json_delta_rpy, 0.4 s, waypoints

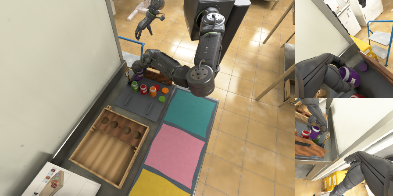R 378 -29 222, 0 0 -100, 92 39 0, 81, tips 13 -10 103, 18 89 104, 3 90 105, -11 90 102, -24 88 86. L 424 210 148, 0 0 -100, -88 48 0, 38, tips 13 -10 105, 20 -61 105, 5 -61 105, -9 -35 47, -18 -35 43. Base. Camera 381 839 857, 0 -53 -85, -100 5 -3

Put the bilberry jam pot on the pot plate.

{"right": {"position": {"x": 0.2, "y": 0.4, "z": 0.0}}, "left": {"position": {"x": 110.4, "y": 133.0, "z": -0.4}, "rotation": {"roll": 0.3, "pitch": 0.0, "yaw": 25.6}, "grip": 0.29, "thumb": {"thumb_x": 1.5, "thumb_y": -19.8, "thumb_z": -3.0}, "index": {"index_x": -1.4, "index_y": 9.3, "index_z": -2.0}, "middle": {"middle_x": 0.7, "middle_y": 8.0, "middle_z": -2.0}, "ring": {"ring_x": -0.2, "ring_y": -0.1, "ring_z": -0.3}, "little": {"little_x": 0.3, "little_y": 0.0, "little_z": 0.1}}}
